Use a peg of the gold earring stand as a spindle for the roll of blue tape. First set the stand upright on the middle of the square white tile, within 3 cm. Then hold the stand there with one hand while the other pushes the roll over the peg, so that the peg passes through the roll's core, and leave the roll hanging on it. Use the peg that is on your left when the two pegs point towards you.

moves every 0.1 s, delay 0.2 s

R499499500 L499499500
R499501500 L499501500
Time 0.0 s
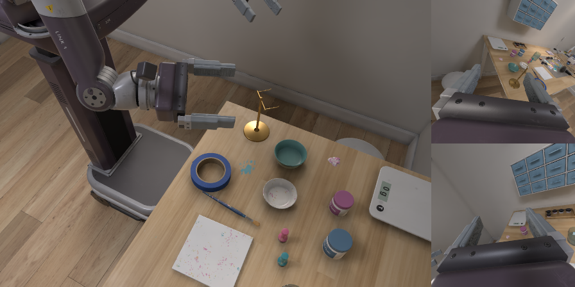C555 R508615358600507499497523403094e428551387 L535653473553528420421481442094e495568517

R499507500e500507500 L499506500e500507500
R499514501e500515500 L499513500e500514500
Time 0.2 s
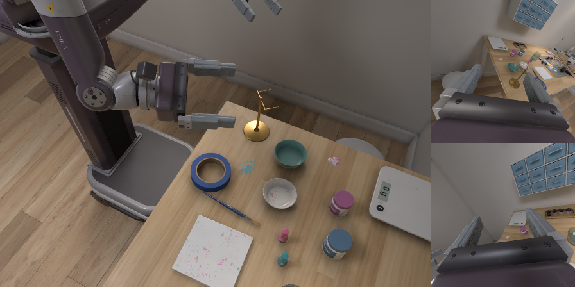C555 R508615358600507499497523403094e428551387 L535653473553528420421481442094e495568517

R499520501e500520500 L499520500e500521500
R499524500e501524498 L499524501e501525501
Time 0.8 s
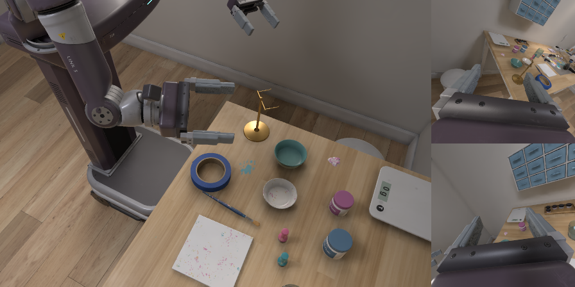C555 R508628358600508499497523403094e429562386 L535666473552528420421481442094e496579517

R498519500e499520500 L499519500e500521500
R499519500e500520501 L499519500e499520500
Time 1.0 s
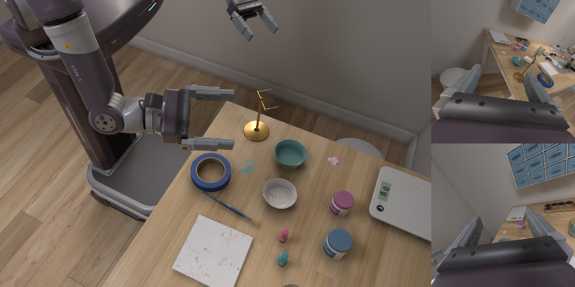C555 R508633358600508499497523403094e429567386 L535671473552528420421481442094e496584517

R499519500e500521501 L500519501e499520500
R499520501e500522500 L499521501e500522500
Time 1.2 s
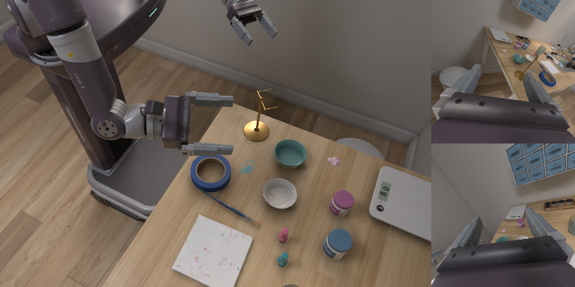C555 R507637358600508499497523403094e429572386 L535675473552528420421481442094e496589517

R499520501e500521500 L499521500e500521500
R499519500e500520500 L499519500e500520500
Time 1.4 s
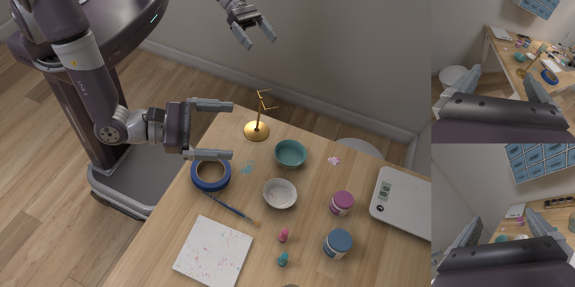C555 R508641358600508499497523403094e429576386 L535680473553528420421481442094e496593517

R499514500e499517502 L499514500e499515499
R499507500e498511503 L499507500e498509499
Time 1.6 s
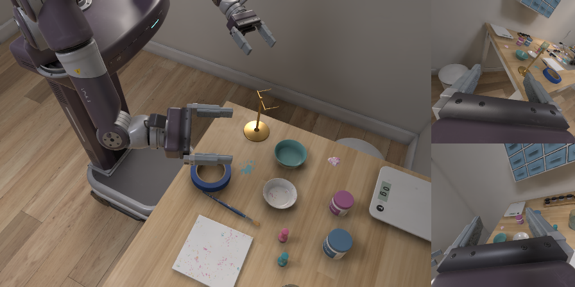C555 R508646358600508499497523403094e429580386 L535684473552528420421481442094e496598517

Re499504502
hold
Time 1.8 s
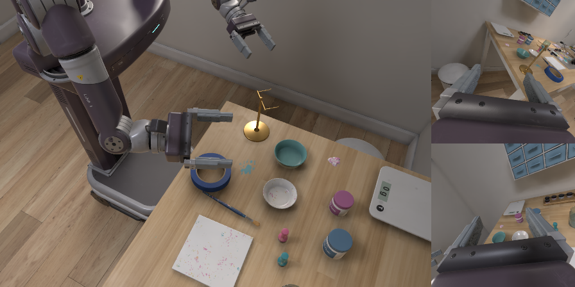C555 R508649358600508499497523403094e428584386 L535687473553528420421481442094e496601517

hold
hold
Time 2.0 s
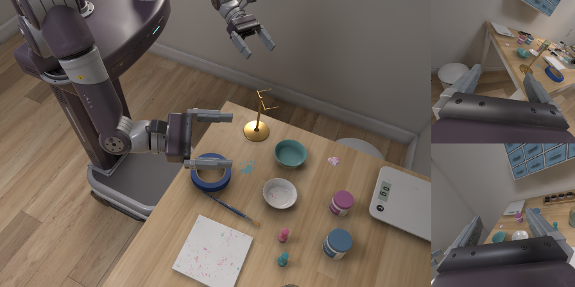C555 R508649358600507499497523403094e428585387 L535687473553528420421481442094e495602517

R499500501500500500462
R499502503501499502500
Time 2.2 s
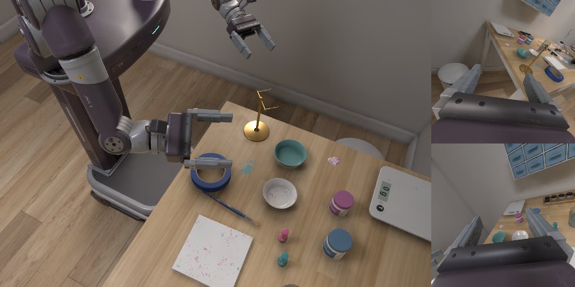C555 R508649358600508499497523403094e428585387 L535687473552528420421481442094e495602517

R500504506503498505500
R502508510506497509500
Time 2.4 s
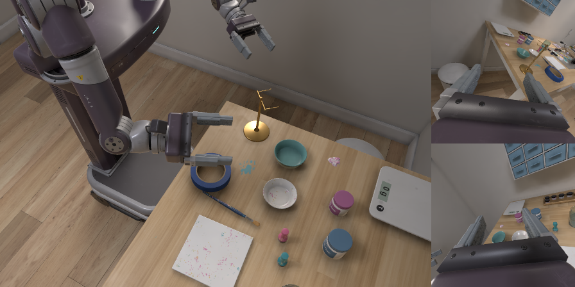C555 R508649358600508499497523403065e428585387 L535687473552528420421481442094e495602517

R502511515509496512500
R502513518510496514500
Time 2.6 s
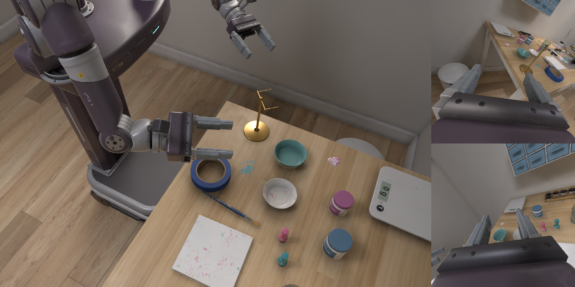C555 R508650360599513501498526403056e428584387 L535687473552528420421481442094e495602517

R502514519510496516500
R503515519509496517500
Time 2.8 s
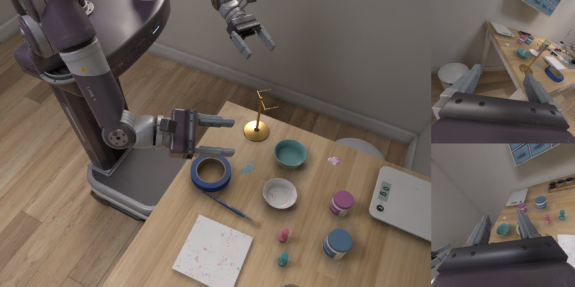C555 R509653363597522506498532405056e428582388 L535687473553528420421481442094e495602517

R503515519508497517500
R502515519507498517500
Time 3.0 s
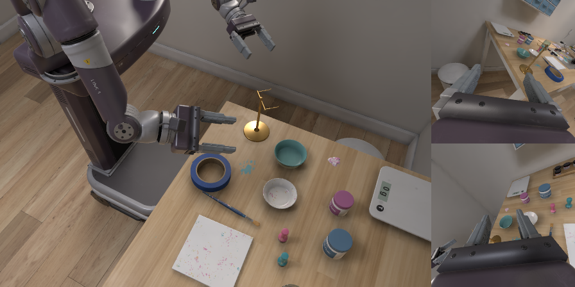C555 R509656367594533510496539408056e429580389 L535687473553528420421481442094e495602517

R502515520506499518500
R502516520505500518500
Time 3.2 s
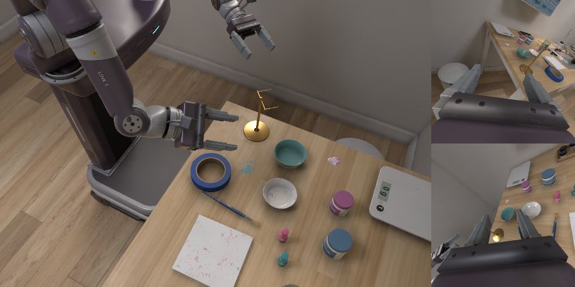C555 R510660371589544514493543410056e431577390 L535687473553528420421481442094e495602517

R501516521504501518500
R501517521502502518500
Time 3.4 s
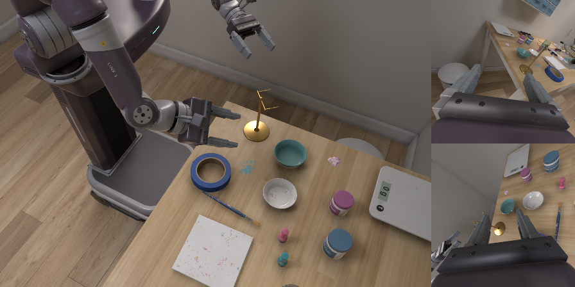C555 R511663376582554517488546412056e433575392 L535687473553528420421481442094e495602517

R502517522500503518500
R502517523498505518500
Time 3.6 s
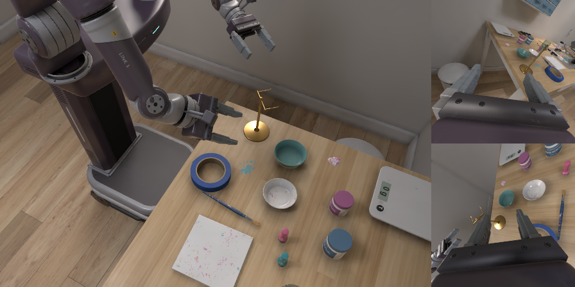C555 R511667380575564517480546413056e435573394 L535687473553528420421481442094e495602517

R503518523496506517500
R503518523494507516500
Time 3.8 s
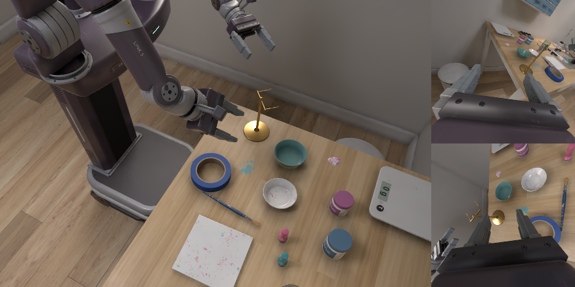C555 R512671385566574515472542414056e438571396 L535687473553528420421481442094e495602517

R503519524492508514500
R504518524490509511500
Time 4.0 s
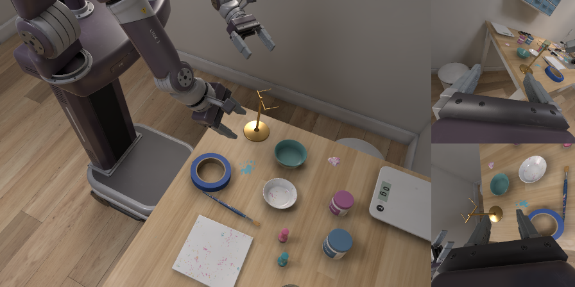C555 R513675390556582509463535414056e442570399 L535687473553528420421481442094e495602517

R504518524489509509500
R505517523487510506500
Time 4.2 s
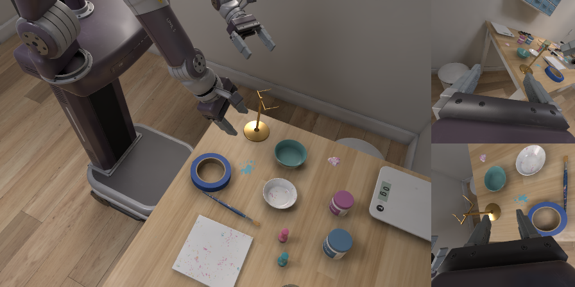C555 R514679395548588500455525414056e447570404 L535687473553529420421481442094e495602517

R505517523486510502500
R505516523486510498500
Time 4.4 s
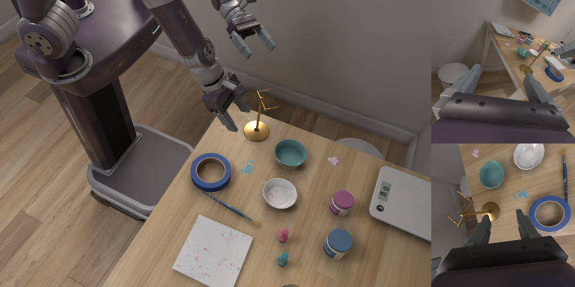C555 R515683400542590489448514416056e451572409 L535687473553528420421481442094e495602517

R506515522486509495500e505529530
R507514522486508492500
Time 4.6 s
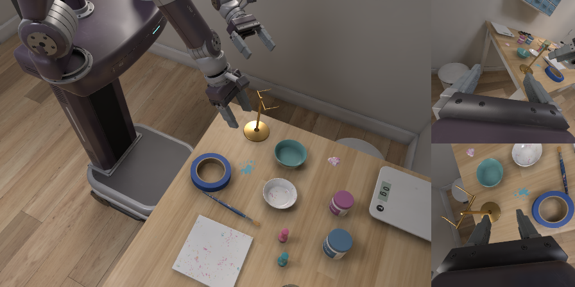C555 R516687405540588476441505419056e452577416 L535687473553528420421481442094e495602517

R508513522486508489500
R508512521488507487500
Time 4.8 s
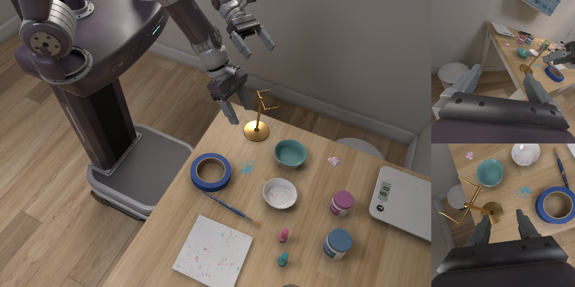C555 R518691409542584464436499423056e453584423 L535687473553528420421481442094e495602517

R507511519489505486500
R505508515492503488500
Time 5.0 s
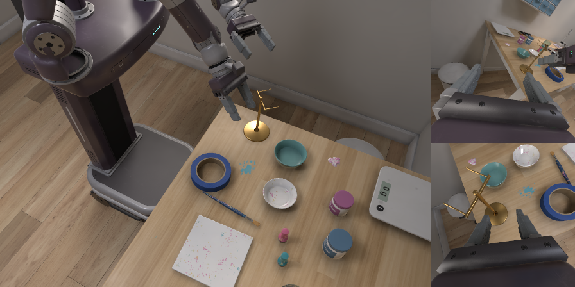C555 R520693414546576453432497427056e454590429 L535687473553529420421481442094e495602517

R503505511494502491500
R501503506497501495500
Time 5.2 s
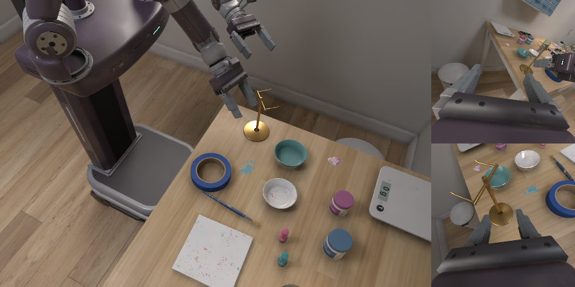C555 R521696418551567446429498430056e455598435 L535687473553528420421481442094e495602517

hold
R499499500500500499500
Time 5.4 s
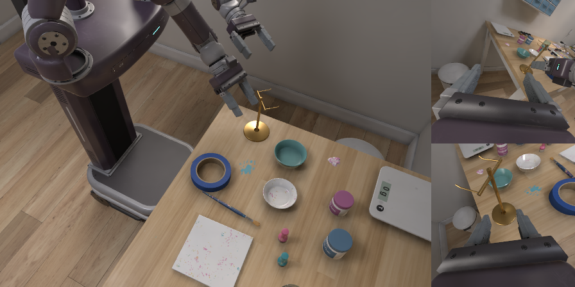C555 R522697420554562443428499431056e455602438 L535687473553528420421481442094e495602517

R499499499
hold
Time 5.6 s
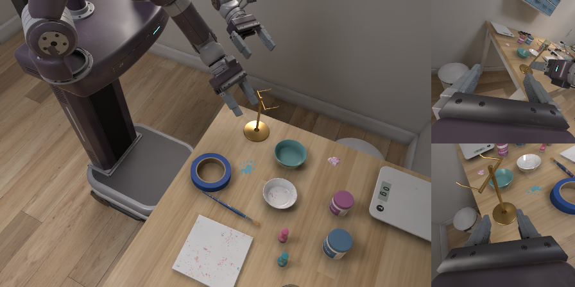C555 R522697420555562443428500431056e455603438 L535687473552528420421481442094e495602517

hold
hold
hold
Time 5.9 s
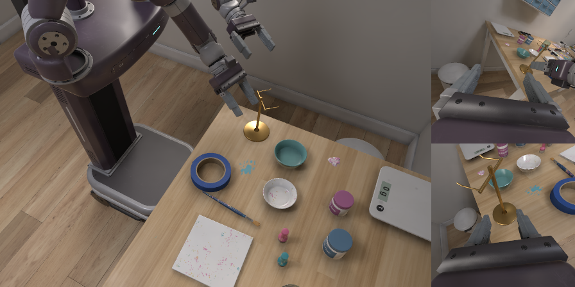C555 R522697420555561443428500431056e455603438 L535687473552528420421481442094e495602517

R498498499
hold
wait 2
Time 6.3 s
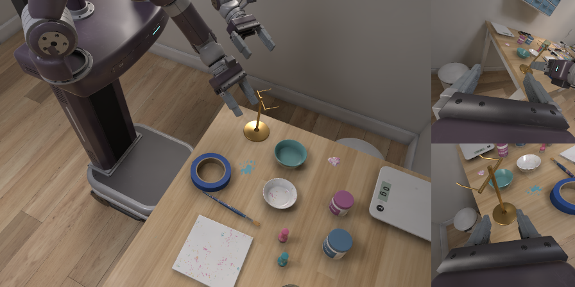C555 R522697420555561443428500431056e455603438 L535687473552528420421481442094e495602517

R504505495
R509511490
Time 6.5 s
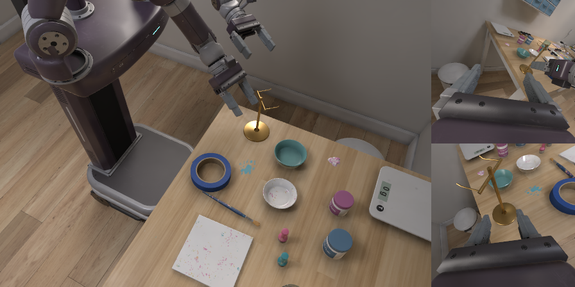C555 R522697420555561443428500431056e455603438 L535687473552528420421481442094e495602517

R514516485
R517518483501500500500
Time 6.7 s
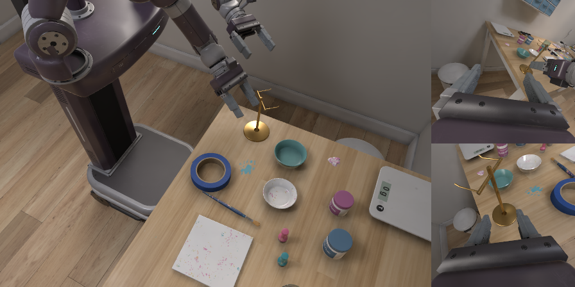C555 R523698419555561443428500431056e455604438 L535687473553528420421481442094e495602517

R515517485
R511512488
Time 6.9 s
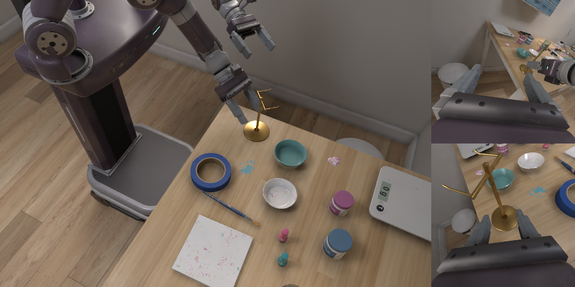C555 R527702416554562443428500431056e458607437 L535687473553528420421481442094e495602517

R506506493
R502502497
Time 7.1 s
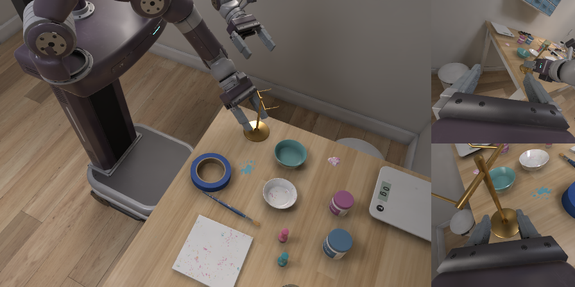C555 R530706412554562443428500431056e461611435 L535687473553529420421481442094e495602517

hold
hold
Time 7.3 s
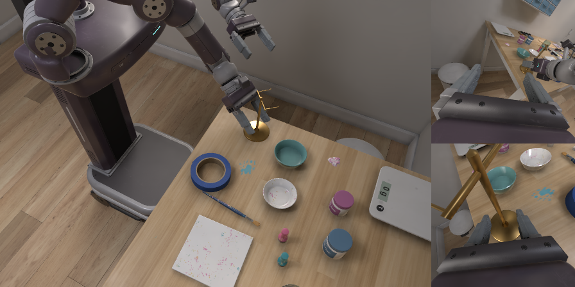C555 R531707411554562443428500431056e462613434 L535687473553528420421481442094e495602517

hold
R499499499500500500460
R499499500500500500460
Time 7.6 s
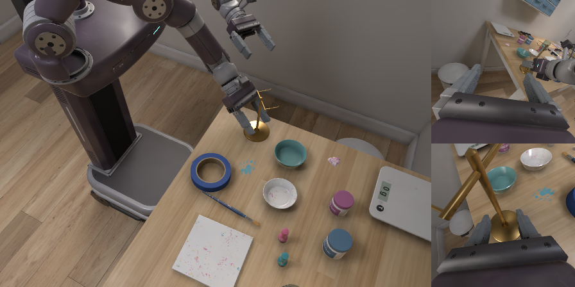C555 R531707411554562443428500431056e462614434 L535687473552528420421481442094e495602517

R499499500500500500460
R499500500500500500479
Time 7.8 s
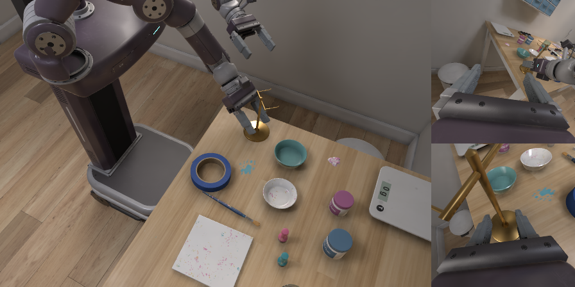C555 R531707411554562443428500431036e462614433 L535687473552528420421481442094e495602517

hold
hold
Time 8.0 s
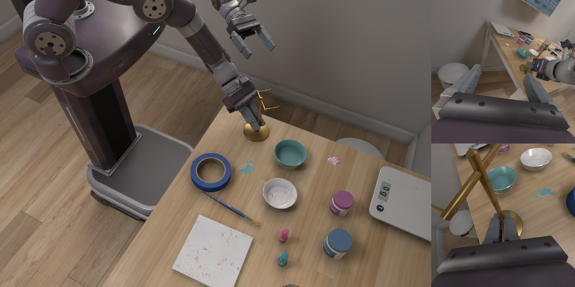C555 R531707411554562443428500431007e462614434 L535687473552528420421481442094e495602517

hold
hold
R498494499500499499500
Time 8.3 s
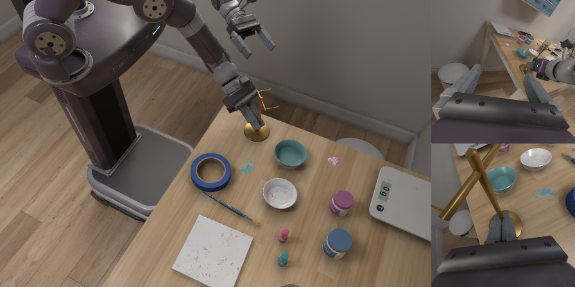C555 R531707411554562443428499431007e462614434 L535687473552528420421481442094e495602517

R498488498500497499500
R498479494501495500500
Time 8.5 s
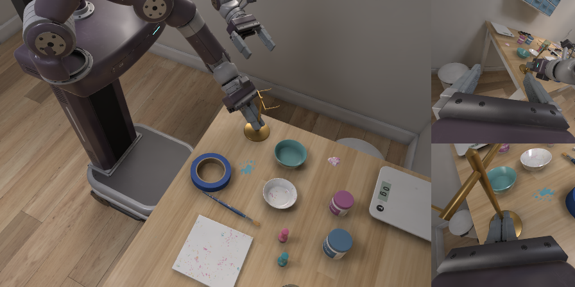C555 R531707411554562443428499431007e462614434 L535687473552528420421481442094e495602517

R496473489502492502500
R493472483503489504500
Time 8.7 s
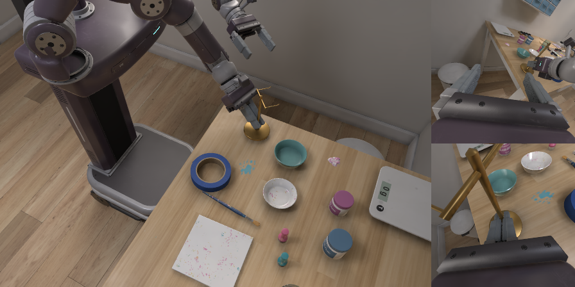C555 R531704411556562445430500429007e461612433 L535687473552528420421481442094e495602517

R491477478505488507500
R490483475506487509500
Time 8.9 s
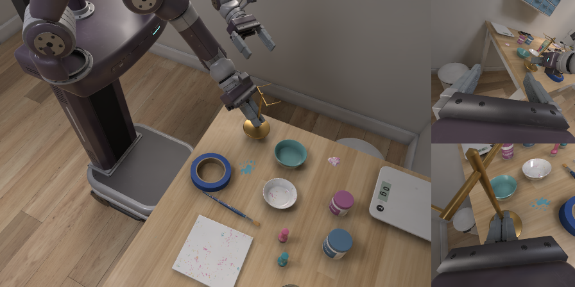C555 R530698408558564450435500424007e458606430 L535687473552528420421481442094e495602517

R490488472506488510500 L499499499501500500460
R488493470506488510500 L500499495502501501460
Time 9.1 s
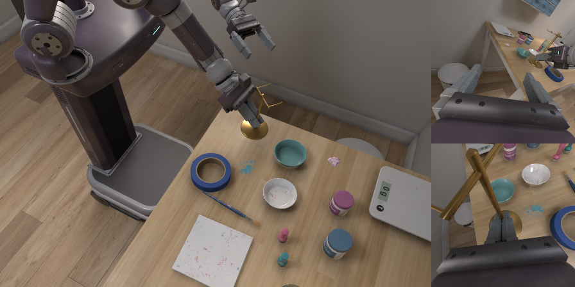C555 R528694403559570459442500418007e455599424 L535687473552528420421481442094e495602517

R487497469506488511500 L501498490505501502460
R486499468505487511500 L503498481509502504500
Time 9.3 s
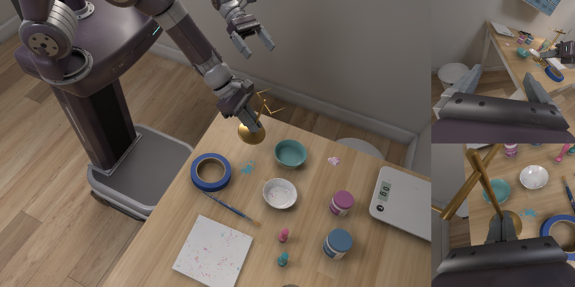C555 R526693397556576467450500413007e452593418 L535687473552529420421481442077e495602517

R486500467504487511500 L504497472513503506500
R487499465503487510500 L504497464515503506500
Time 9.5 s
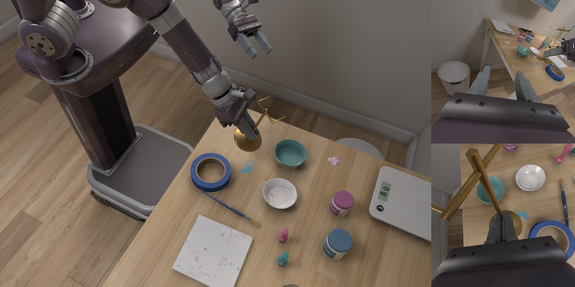C555 R524692391552582476459500409007e451590412 L535687470551534421421482442054e495600515

R486499464502487509500 L504497460516502506500
R484499462501486507500 L502497457516502506500
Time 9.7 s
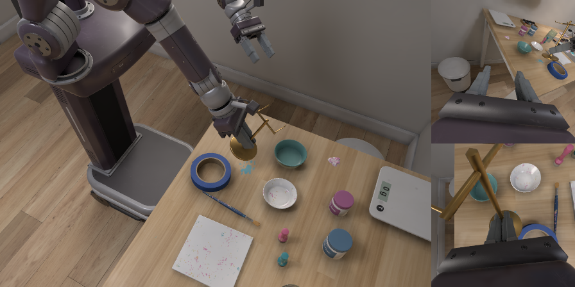C555 R521693384548586484468500405007e452587406 L537687463547544423420484442054e495595508

R484499461501485505500 L499497454515501506500
R484498460500485502500 L496497451514500506500
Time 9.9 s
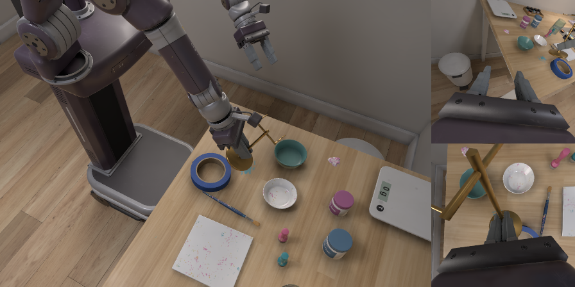C555 R518693376543590490478500402007e455585399 L538687454543555429420488442052e493589500

R485498459499485499500 L493498449513499505500
R486498461499485496500 L490499449511498504500
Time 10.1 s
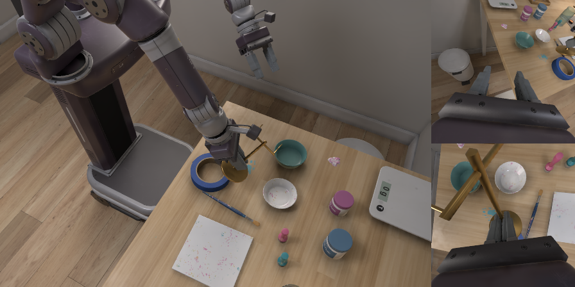C555 R515693368541591496489501401007e454584392 L538687444540565435420490441052e490585491

R486498463500486493500 L486500450510498504500
R487498465500487491500 L482501451509499504500
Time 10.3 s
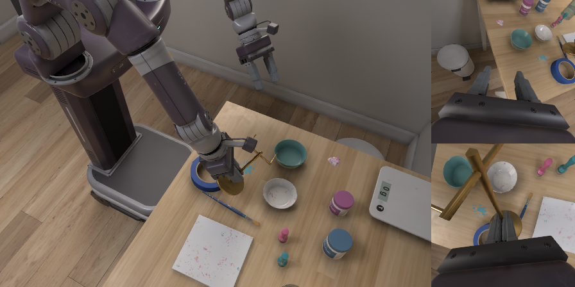C555 R512693359543590501501500400007e451586387 L537687433538572442421493440052e487583483

R488498467500487489500 L479501453508498504500
R489498469501487488500 L475502455507498504500
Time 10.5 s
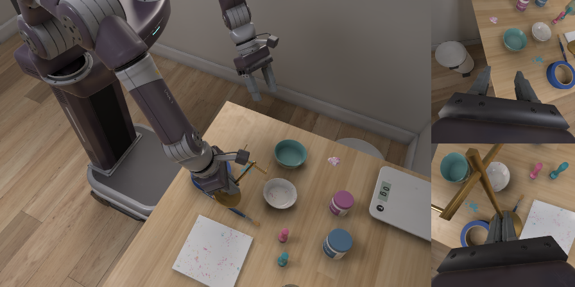C555 R509693351548588506511501401007e447590381 L534687422537577448422496438052e484582476

R489498469503487488500 L471503456507498504500
R490500470504487488500 L469504457507498504500
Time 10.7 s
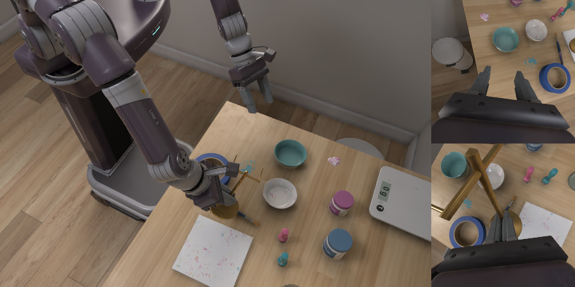C555 R507693344554583512521500402007e443594376 L529688412535581454423497436052e481583470

R490503472504487487500 L466504459506498504500
R491507475504487488500 L463505462506499505500
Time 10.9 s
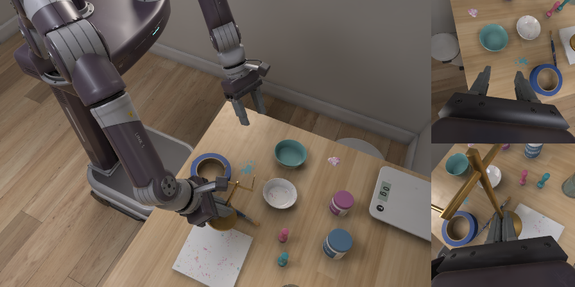C555 R505692338560577520530501405007e441599370 L523689403534585459424499435052e477587466

R491511477504487489500 L461505464505499505500
R492515479503488492500 L459505466505499505500
